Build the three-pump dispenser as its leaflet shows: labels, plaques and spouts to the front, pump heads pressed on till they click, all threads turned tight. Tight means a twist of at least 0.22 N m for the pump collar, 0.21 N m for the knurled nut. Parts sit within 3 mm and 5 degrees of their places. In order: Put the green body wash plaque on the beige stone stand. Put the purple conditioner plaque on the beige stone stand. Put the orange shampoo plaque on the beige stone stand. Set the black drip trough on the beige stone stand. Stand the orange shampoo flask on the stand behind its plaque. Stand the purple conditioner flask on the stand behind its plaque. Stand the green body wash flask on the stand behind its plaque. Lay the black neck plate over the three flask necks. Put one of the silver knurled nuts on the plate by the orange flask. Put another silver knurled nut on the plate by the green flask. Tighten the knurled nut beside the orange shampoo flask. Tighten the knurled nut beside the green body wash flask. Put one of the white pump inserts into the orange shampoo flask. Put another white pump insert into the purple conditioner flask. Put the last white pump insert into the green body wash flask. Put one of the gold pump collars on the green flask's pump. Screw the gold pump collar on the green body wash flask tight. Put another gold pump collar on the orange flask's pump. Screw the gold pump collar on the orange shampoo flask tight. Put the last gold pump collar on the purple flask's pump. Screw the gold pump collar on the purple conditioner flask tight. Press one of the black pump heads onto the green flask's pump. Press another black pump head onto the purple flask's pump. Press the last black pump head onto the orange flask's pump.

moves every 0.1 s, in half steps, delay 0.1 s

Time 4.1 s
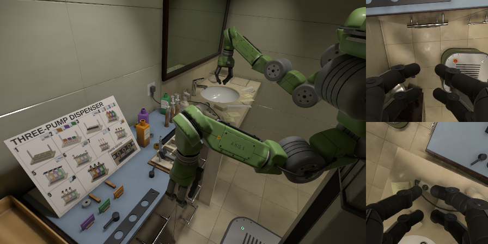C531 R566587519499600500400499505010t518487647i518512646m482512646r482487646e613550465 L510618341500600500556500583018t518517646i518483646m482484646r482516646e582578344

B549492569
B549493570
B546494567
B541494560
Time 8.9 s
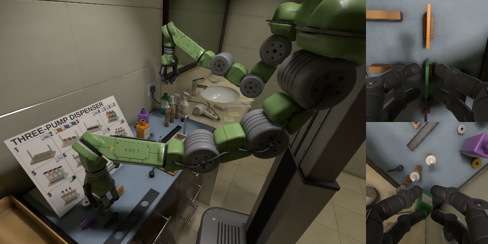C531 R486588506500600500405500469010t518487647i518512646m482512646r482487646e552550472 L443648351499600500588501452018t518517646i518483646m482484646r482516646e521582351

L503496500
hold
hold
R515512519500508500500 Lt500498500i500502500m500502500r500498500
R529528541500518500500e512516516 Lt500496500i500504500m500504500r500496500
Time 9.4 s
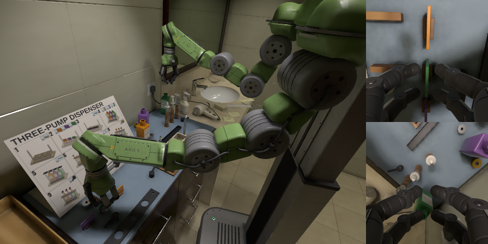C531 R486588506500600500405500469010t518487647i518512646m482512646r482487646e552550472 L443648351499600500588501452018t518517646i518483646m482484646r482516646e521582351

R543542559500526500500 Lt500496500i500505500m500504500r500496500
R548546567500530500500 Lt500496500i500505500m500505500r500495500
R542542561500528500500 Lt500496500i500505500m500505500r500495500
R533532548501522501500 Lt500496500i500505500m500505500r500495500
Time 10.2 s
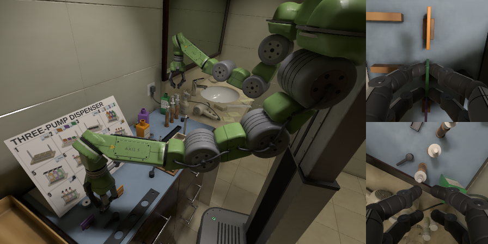C531 R498600524499600500400499497010t518487647i518512646m482512646r482487646e557560479 L443647351499600500588501452001t518509647i518492647m482491647r482509647e521582351

Lt500486492i500521488m500521488r500478488
L501494499t500484491i500523487m500524486r500476486
L503466500t500485492m500523487r500477487e497502500
L508440500e500496500
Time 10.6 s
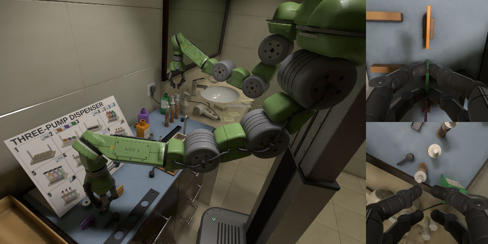C531 R498600524500600500400500497010t518487647i518512646m482512646r482487646e557559479 L443647351499600500588501452000t518508646i518493646m482493646r482507646e521582351

L532426509503500500500e518500502
L559426520504500499500
L581440526504502499500
L590454534504502499500
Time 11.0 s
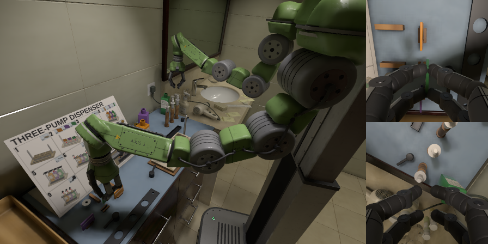C531 R498600524500600500400500497010t518487647i518512646m482512646r482487646e557559479 L449633353498600501588502452000t518507646i518493646m482493646r482507646e527583352

L591468544504500499500
L590478554504500499500
L585486563506500497500
L580490570
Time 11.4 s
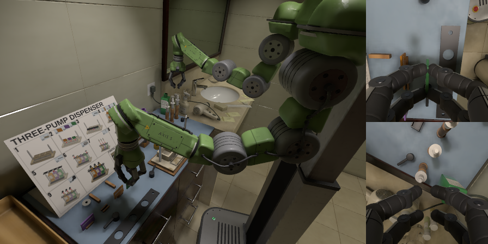C531 R498600524500600500400500497010t518487647i518512646m482512646r482487646e557559479 L468625363497600504588504452000t518507646i518493646m482493646r482507646e543585354

L577494576504500496500
R503498497 L574496579506502497500
L573498580
L571500581504500499500e542504505
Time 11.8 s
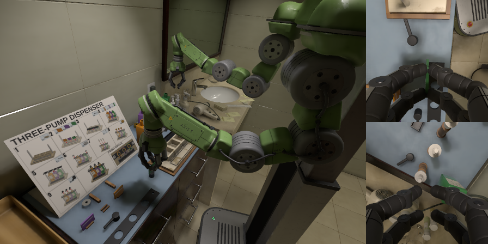C531 R498600524500600500400500497010t518487647i518512646m482512646r482487646e557559479 L482624377498600507588505452000t518507646i518493646m482493646r482507646e557585356

L570500583507500499500e535506503
L568502584e530504503
L567500585504500499500e522502504
L564500585506500500500
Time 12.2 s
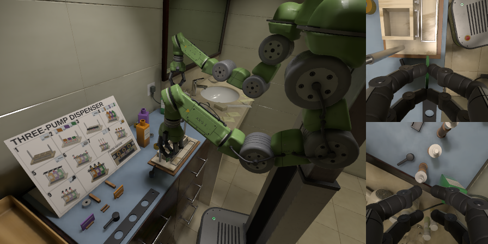C531 R498600524500600500400500497010t518487647i518512646m482512646r482487646e557559479 L498624397497600510587507452000t518507646i518493646m482495645r482505645e565586357

L561502588507500499500
L555502590
L546502596506502497500
L536502599507502499500
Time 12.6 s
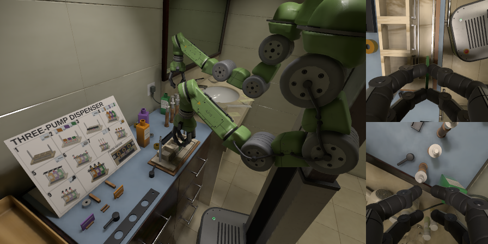C531 R498600524500600500400500497010t518487647i518512646m482512646r482487646e557559479 L511624417497599512587508452000t518507646i518493646m482495645r482505645e567586360

L526508600
L518516597506500500500
L512532576506500500500
L508542547506500500500
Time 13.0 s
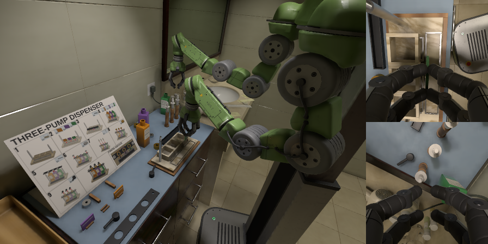C531 R498600524500600500400500497010t518487647i518512646m482512646r482487646e557559479 L516626438498599515587509451000t518507646i518493646m482495645r482505645e563585369

L505530520
L503512503
Re499498501 Le499512501
hold
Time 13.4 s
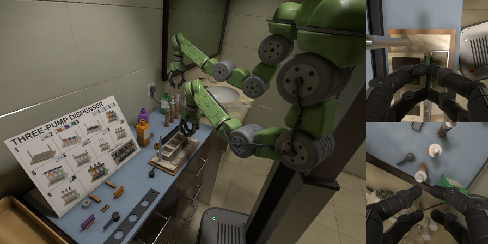C531 R498600524500600500400500497010t518487647i518512646m482512646r482487646e557559479 L517632445498599517587510452000t518507646i518493646m482495645r482505645e562587372

hold
hold
hold
R502498496 L502500496
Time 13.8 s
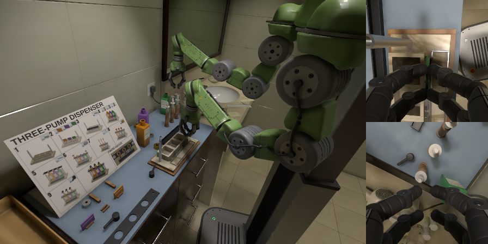C531 R498600524500600500400500497010t518487647i518512646m482512646r482487646e557559479 L517632445498598517587511452000t518507646i518493646m482495645r482505645e562588372

R500498494 L500500494
hold
hold
hold
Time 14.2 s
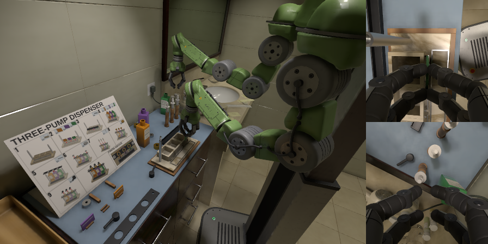C531 R498600524500600500400500497010t518487647i518512646m482512646r482487646e557559479 L517632445498598517587511452000t518507646i518493646m482495645r482505645e562588372

L499510499501498501500
L496520498
L496522498500498500500
L496520498
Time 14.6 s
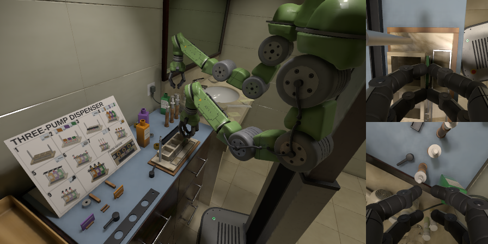C531 R498601524500600500400500497010t518487647i518512646m482512646r482487646e557559479 L516635445497598518587511452000t518507646i518493646m482495645r482505645e562589372

L497516500
L499512499
L499504496
L500500494499500501500
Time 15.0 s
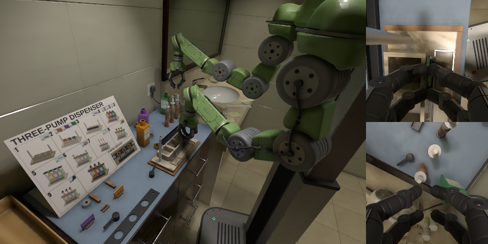C531 R498601524500600500400500497010t518487647i518512646m482512646r482487646e557559479 L516639445497598517588511453000t518507646i518493646m482495645r482505645e561590372

L503504500487498506500
L505508509475498512500
L505512509477498505500
L504518504489500497500
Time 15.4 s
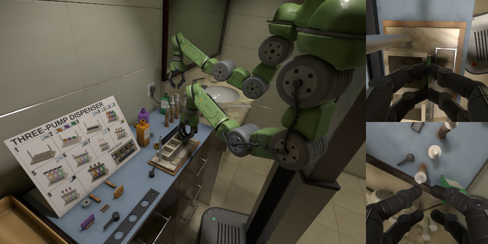C531 R498600524500600500400500497010t518487647i518512646m482512646r482487646e557559479 L515639446492599506588510453000t518507645i518493646m482495645r482505645e561589376

L503520500496500496500
L504520499497500497500
hold
hold
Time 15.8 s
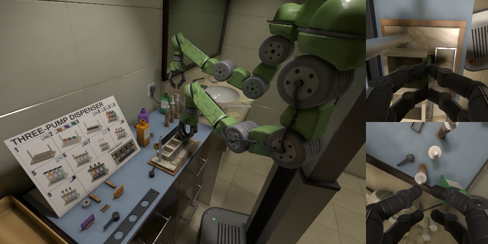C531 R498600523500600500400500497010t518487647i518512646m482512646r482487646e557559479 L515639446494600504588507453000t518507645i518493645m482495645r482505645e559587379

L506506500503500497500
L504494499509502498500
L504484499511504498500
L503474497513502499500
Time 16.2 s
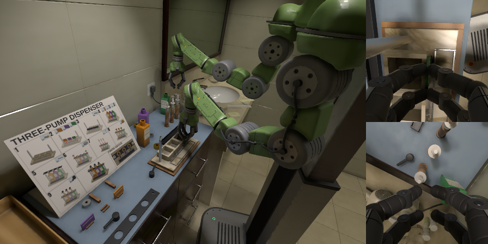C531 R498601524500600500400500497010t518487647i518512646m482512646r482487646e557559479 L515638446496600508587508452000t518507645i518493646m482495645r482505645e560588377

L503470494513502499500
L502470493511502498500
L505482490507502499500
L509494489
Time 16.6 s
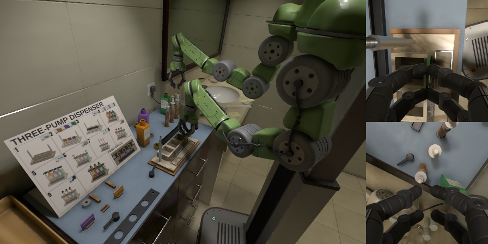C531 R498600524500600500400500497010t518487647i518512646m482512646r482487646e557559479 L516633446497599516587511452000t518507645i518493646m482495645r482505645e561587374

L509500492
hold
hold
hold
L500510497501496501500
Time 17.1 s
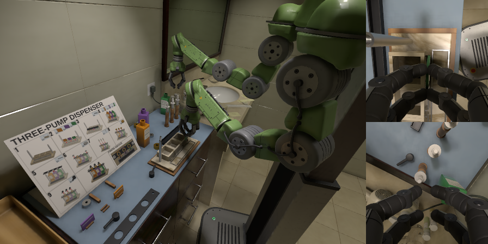C531 R498601524500600500400500497010t518487647i518512646m482512646r482487646e557559479 L517632445497598517587511451000t518507645i518493646m482495645r482505645e562588372

L499522496503492503500
L497524497503494503500
L496520501
L497516500
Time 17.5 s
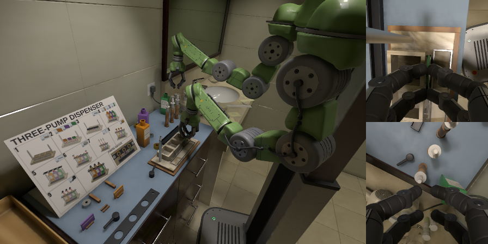C531 R498600524500600500400500497010t518487647i518512646m482512646r482487646e557559479 L516636445495598518588513455000t518507645i518493646m482495645r482505645e563589371

L499512499
L500506494
L500502494499500501500
L503504500487498506500
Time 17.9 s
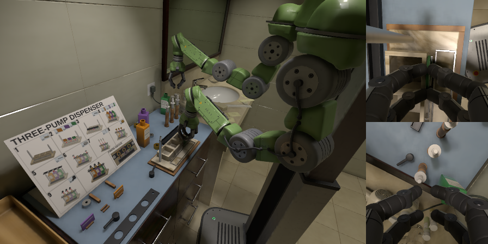C531 R498601524500600500400500497010t518487647i518512646m482512646r482487646e557559479 L516639445495598518588513455000t518507645i518493646m482495645r482505645e563590371

L505508509476498509500
L504510510479498503500
L504516504489498497500
L503518500496500496500
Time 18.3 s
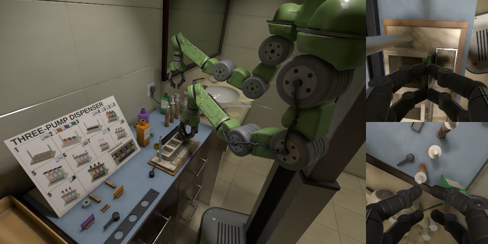C531 R498600524500600500400500497010t518487647i518512646m482512646r482487646e557559479 L515639446491599506588511454000t518507645i518493646m482495645r482505645e561588377

hold
hold
L506516500
L506514500
